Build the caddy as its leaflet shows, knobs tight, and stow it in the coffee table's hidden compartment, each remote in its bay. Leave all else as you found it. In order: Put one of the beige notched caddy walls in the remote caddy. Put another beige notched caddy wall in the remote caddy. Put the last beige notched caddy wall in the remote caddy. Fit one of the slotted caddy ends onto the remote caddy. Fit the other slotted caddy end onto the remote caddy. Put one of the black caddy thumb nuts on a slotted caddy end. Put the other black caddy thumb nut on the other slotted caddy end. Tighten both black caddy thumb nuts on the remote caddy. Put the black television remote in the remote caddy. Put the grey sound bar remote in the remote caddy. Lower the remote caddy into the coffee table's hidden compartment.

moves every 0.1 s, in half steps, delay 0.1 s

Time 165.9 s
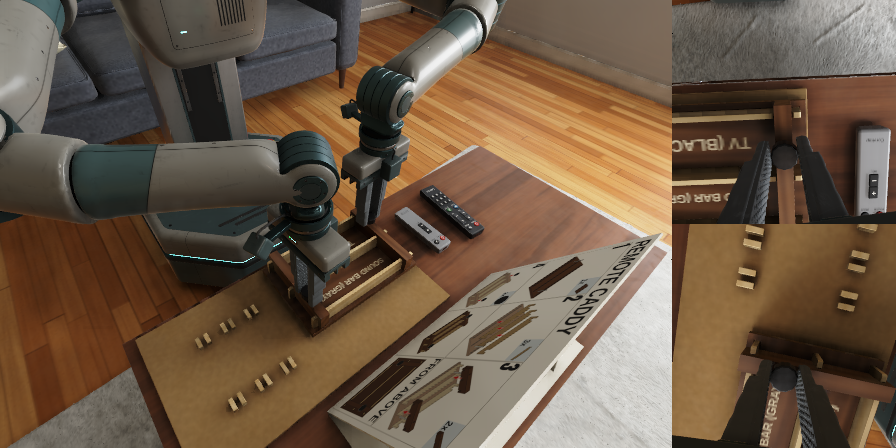C546 R490633336499600500433500574025e406560329 L518633383500600501572500569027e566549450

hold
hold
L496498498498530500500e500492498
L496498498500554500500
L496498498500554500500
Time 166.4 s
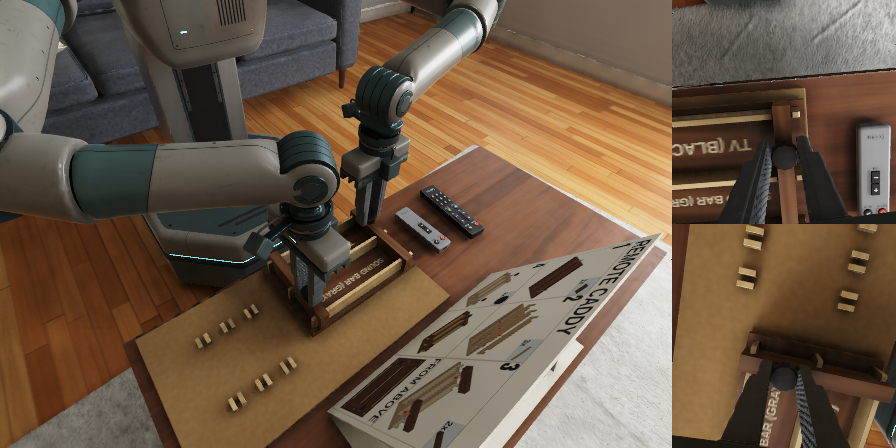C546 R490633336499600500433500574025e406560329 L518633383500600500577500564027e566549450

hold
L496498496498516502500
hold
hold
hold
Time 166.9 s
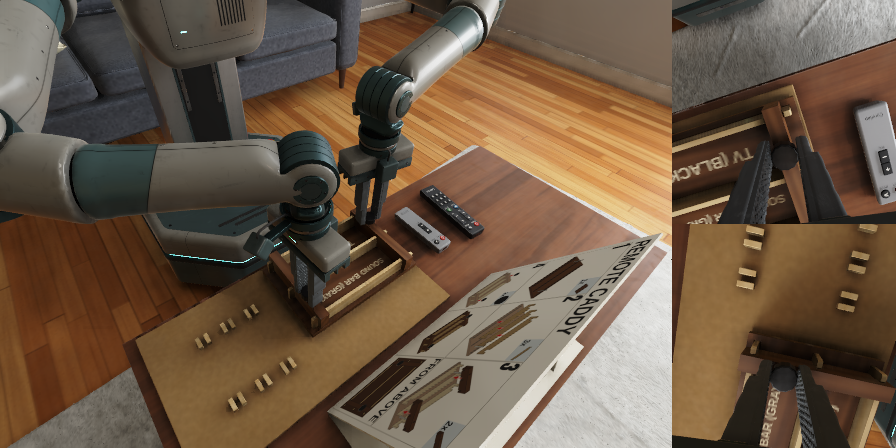C546 R490633336499600500433500574025e406560329 L518633383500600501588499548026e566547450

R500498502500500498514 L496498496498500502510
hold
hold
R498498500500500500500
R498494500 L500496502500492500500
R496476502500500498500 L500498502500456500500
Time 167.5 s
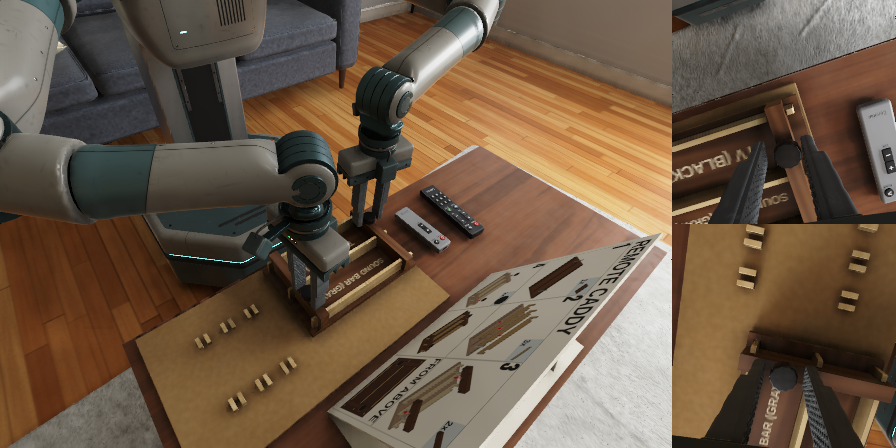C546 R490633336500600500433500574039e405560329 L517633382500600500588500547036e566547450

R492456508500498494500 L498498502500412500500
R478452520502496482500 L498498502500376500500
R462462536506494470500 L498498502500360500500
R451474549508492458500 L500498502500354500500
R445480557509492452500 L500498500500352500500
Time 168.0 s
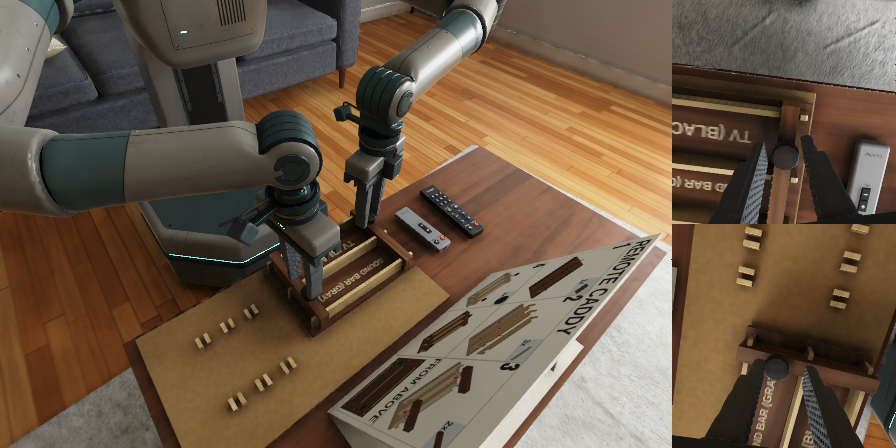C546 R486626339510600501431506572039e393559327 L517633382500600500542500591036e566550450

R445484561509490450500e340528500 L500498500500350500500e498516502
R447490563509490450500e340528510 L500498500500350500500
R451498565507490448500 L500498502500350500500
R457504566507490448500 L500500502500350500500
R459508566509490448500 L500500502500350500500
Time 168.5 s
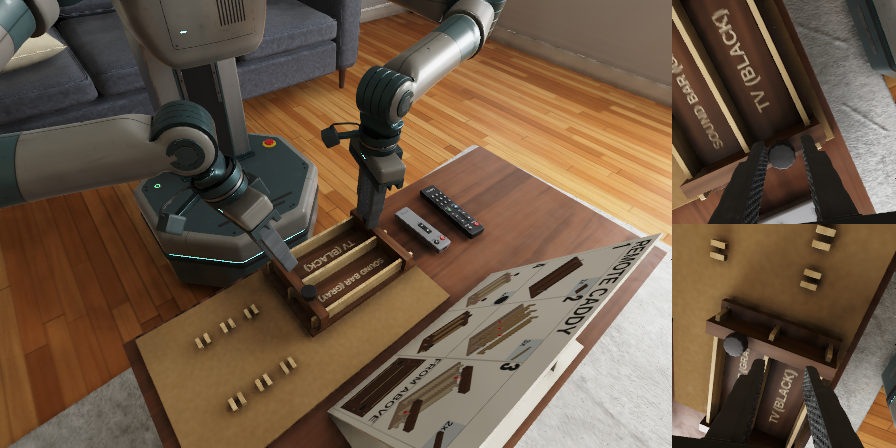C546 R476625351542591507432526569039e362565329 L518633382500600500446499584036e566554451

R461510566509488448500 L500496500500358500504
R461512566509488448500 L502476502500394498500
R463510566507490448503 L506458504498436498504
R465512566501492450500 L526458520492460498500
R471514564493496452504 L552472535484466498504
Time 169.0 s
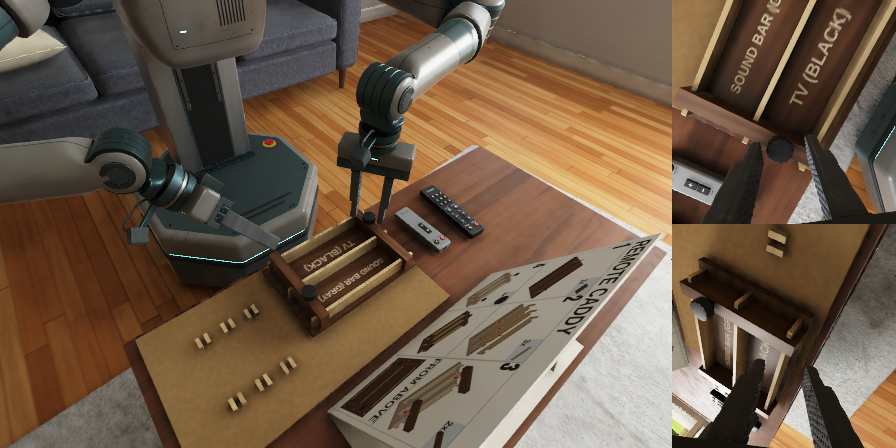C546 R470627362567573514439543566042e342571337 L518630382500600500403500526044e566555452

R483518558482502460500 L573492549478464496500
R495518552472508468504e455584566 L581506555478462496504
R504516538470512476500e475588562 L573510547480466496500
R508510528474512482500e485586562 L558510539484472498500
R508506520478510486500e483596578 L546508532486478498500
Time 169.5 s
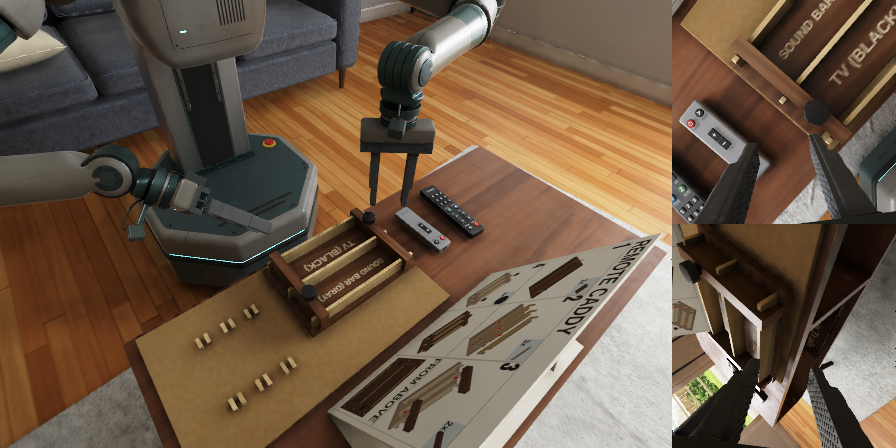C546 R467631373583555506453565560050e329583349 L530628390503599488400504502052e574555469

R506506516480510488500e481612600 L542506528488480498500
R504508516482510490503e479624624 L540506528488482498504
R504510516480510488500e482636656 L542508530488480498500
R504510516478512488500e490642688 L546508532488478498500
R504512518476512488500e498638716 L550510533486476498500
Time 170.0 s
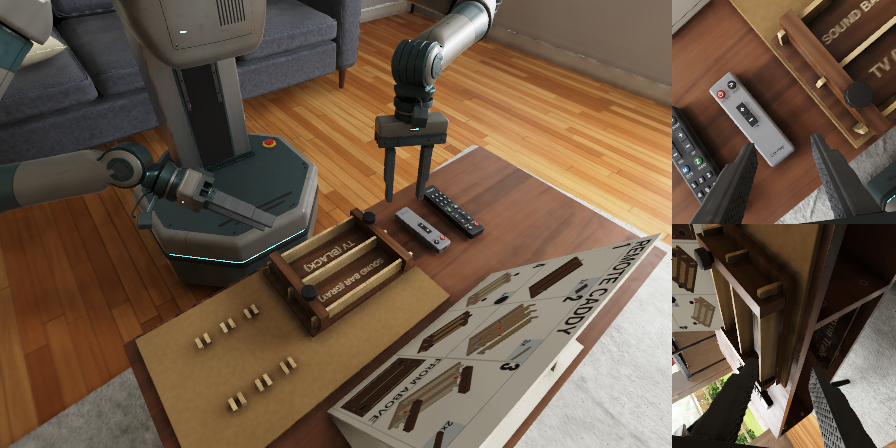C546 R469633377588547493463577552053e325609375 L540630396507598480401504486056e577557484

R504514518472514486504e513630746 L556510537484474498504
R504516522470516484500e527614776 L564512543482470496500
R504518526466518482504e541592792 L573514547480466496504
R504518530462522482500e551562793 L579514551480462496500
R504520534458522480504e553530771 L581514553478462496500
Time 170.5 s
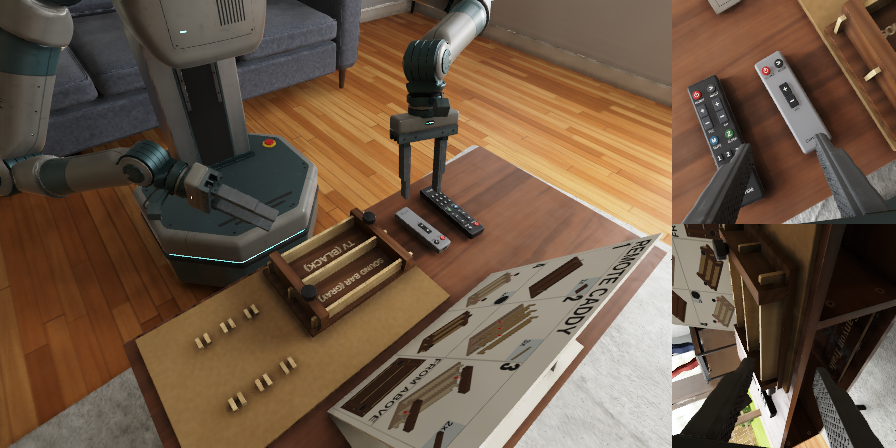C546 R470635381591537480474587541061e328628413 L550632403512595472405503469064e579559497

R506518536456524478500e551504737 L571512547480468496500
R506518538456524478504e544488694 L554508537484474496500
R506518538458522478500e536482646 L534504524
R504516536460520480500
R502512532466518482500
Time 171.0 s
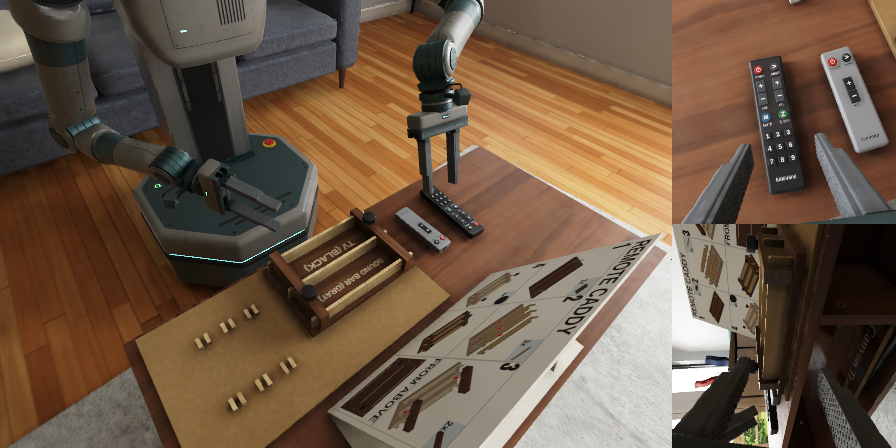C546 R471639388590513458492599514069e338630461 L564635411521591464414500449064e578559514

R502508524474514486500
R500504516
R500502508492504496500
L498498500
hold
